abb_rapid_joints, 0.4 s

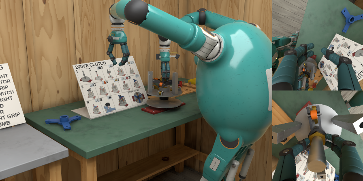R joints 110 38 -92 103 102 -73 -54, 399 -9 178, 0 -1 -100, -74 67 -1, 39, tips 0 -29 146, 12 27 146, -12 27 146. L joints 128 92 -109 109 -66 86 50, 402 348 314, 1 -1 -100, 97 24 1, 19, tips 0 19 145, 12 -17 147, -12 -17 147. Torso joints 479. Base. Camera -708 1471 604, 64 -72 -26, -75 -66 -1
T_ROB_R: MoveAbsJ [110.1,38.2,-92.4,103.1,102.4,-72.8,-53.8], vmax, fine, tool0;
T_ROB_R: g_MoveTo 38.7;
T_ROB_R: Set_thumb [0.0,-29.0,145.7];
T_ROB_R: Set_index [11.5,26.8,146.4];
T_ROB_R: Set_middle [-11.5,26.9,146.1];
T_ROB_L: MoveAbsJ [128.2,92.2,-109.2,109.3,-66.2,85.8,50.4], vmax, fine, tool0;
T_ROB_L: g_MoveTo 18.8;
T_ROB_L: Set_thumb [0.0,18.5,145.0];
T_ROB_L: Set_index [11.5,-17.2,146.6];
T_ROB_L: Set_middle [-11.5,-17.4,146.6];
Set_torso [479.2];
Set_base [0.0,0.0,0.0];

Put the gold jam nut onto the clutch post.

T_ROB_R: MoveAbsJ [112.6,37.6,-95.8,103.1,104.5,-69.7,-1.7], vmax, fine, tool0;
T_ROB_R: g_MoveTo 23.5;
T_ROB_R: Set_thumb [0.0,-12.3,141.0];
T_ROB_R: Set_index [11.5,18.1,143.6];
T_ROB_R: Set_middle [-11.5,16.1,143.2];
T_ROB_L: MoveAbsJ [128.0,92.2,-109.3,109.2,-66.2,85.7,50.2], vmax, fine, tool0;
T_ROB_L: g_MoveTo 19.0;
T_ROB_L: Set_thumb [0.0,18.6,145.0];
T_ROB_L: Set_index [11.5,-17.3,146.6];
T_ROB_L: Set_middle [-11.5,-17.8,146.7];
Set_torso [480.2];
Set_base [-0.1,0.1,0.0];
